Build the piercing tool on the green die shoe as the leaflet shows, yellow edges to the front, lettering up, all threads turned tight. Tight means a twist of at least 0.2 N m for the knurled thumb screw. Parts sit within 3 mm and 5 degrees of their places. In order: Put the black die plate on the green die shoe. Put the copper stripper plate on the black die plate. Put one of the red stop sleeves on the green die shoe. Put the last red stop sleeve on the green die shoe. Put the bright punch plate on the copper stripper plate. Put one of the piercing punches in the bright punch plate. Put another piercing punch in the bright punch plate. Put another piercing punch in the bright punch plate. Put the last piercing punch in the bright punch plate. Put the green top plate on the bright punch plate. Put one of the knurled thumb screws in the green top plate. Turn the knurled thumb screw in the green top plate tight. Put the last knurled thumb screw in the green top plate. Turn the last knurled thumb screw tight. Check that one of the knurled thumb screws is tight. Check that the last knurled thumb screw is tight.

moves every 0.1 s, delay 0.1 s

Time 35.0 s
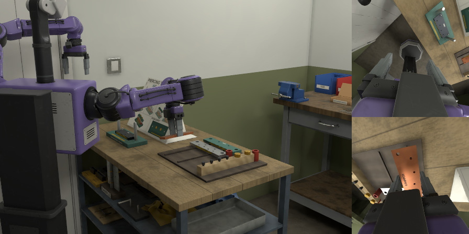C514 R499632673511598484447520583050e513567601 L382569710500600500597500477094e311520666

R457459534499471506500
R451475539500467507500
R447487542500464508500
R445494543501462508500e483491546
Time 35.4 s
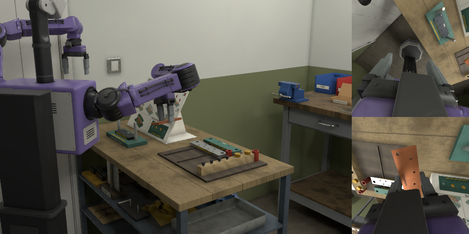C514 R487620683509599486424516563050e509557610 L382569710500600500597500477094e311520666

R444497543501462508500e481495547
R444498543502462508500
R444498543502462508500
R444498543503462508500
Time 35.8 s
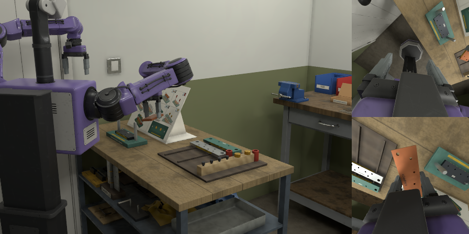C514 R470619697506599489404509527050e503554625 L382569710500600500597500477094e311521666

R444498543503462507500
R444498543503461506500
R444498543504461506500e468512543
R445500543504462506500
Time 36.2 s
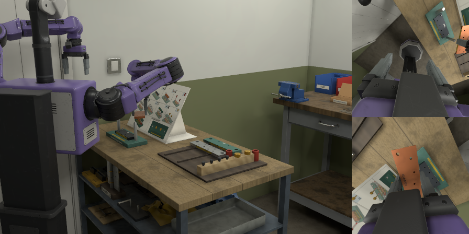C514 R453619710502600493401501486050e494555639 L382569711500600500597500477094e311521666

R449509539504465505500
R456520534504470504500
R469539524503479503500
R482553514502488502500
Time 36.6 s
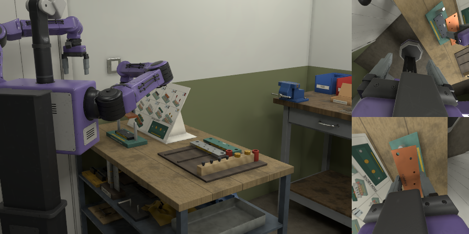C514 R438623722499600497413497451050e484560652 L382569711500600500597500477094e311521666

R493554506e497530509
R498545502
R500528500501499500500
hold
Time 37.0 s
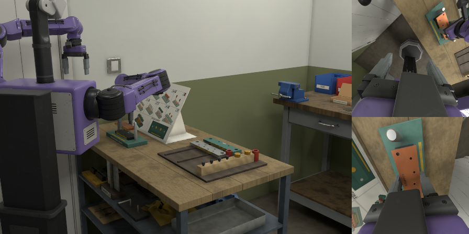C514 R435639725498600498417497445050e481569656 L382569711500600500597500477094e311521666

R500504499
hold
hold
hold
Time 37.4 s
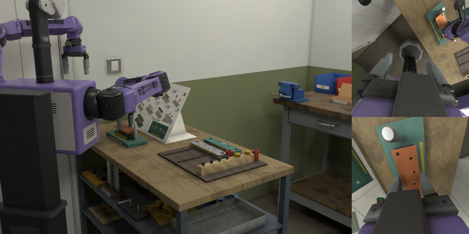C514 R435642725498600498417497444050e481571656 L382569711500600500597500477094e311521666

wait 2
R500502499
R500506500
R501511500
R500512500501500501500
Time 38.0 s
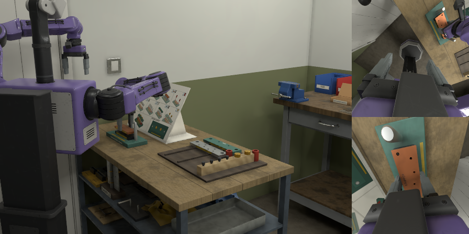C514 R435643725498600498417497445050e481571657 L382569711500600500597500477094e311521666

hold
R500504499
R500500499500500500500
hold
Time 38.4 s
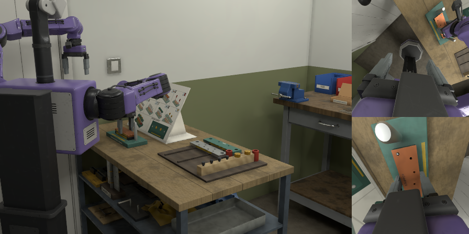C514 R435646725497600499417497445050e481573657 L382569711500600500597500477094e311521666

hold
hold
R500500499500500500510
hold
